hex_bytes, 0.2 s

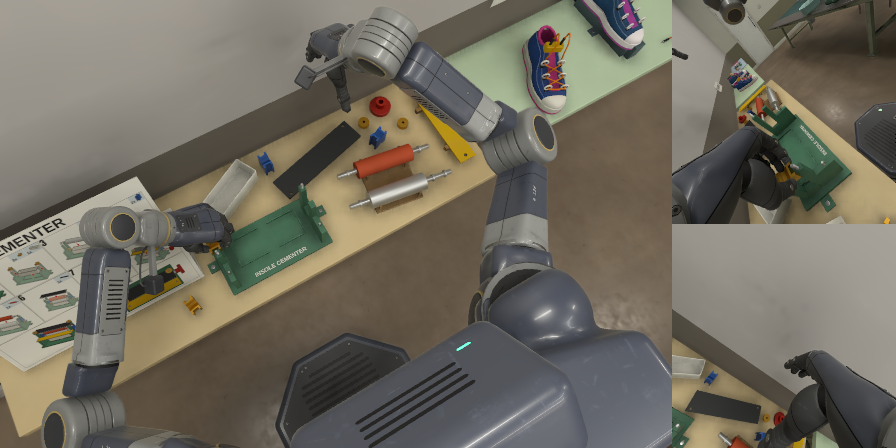R 5 711 501, 0 100 0, -49 0 87, 96, tips 15 -12 123, 21 106 124, 4 106 125, -13 107 122, -28 104 102. L -220 918 259, 1 100 1, -92 1 -38, 16, tips 15 -31 124, 21 -63 125, 4 -61 125, -13 -59 122, -28 -58 109. Base. Camera 1908, 2 95 32, 100 -2 0

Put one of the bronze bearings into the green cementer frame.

8008008008008008000008008008008008008008008008008008008008008008008008038C17D98177FFFB9800800800800800800800800800800800800800800800800800800
